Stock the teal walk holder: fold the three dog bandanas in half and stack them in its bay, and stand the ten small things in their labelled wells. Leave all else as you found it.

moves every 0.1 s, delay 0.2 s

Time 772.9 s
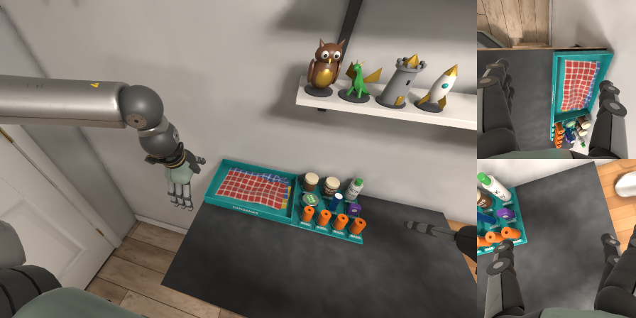C545 R629622301522583552588506454126t500424645i523602629m500574647r477602629e648555200 L469623347510595530529469590126t500576645i523426647m500426647r477426647e393536310

done
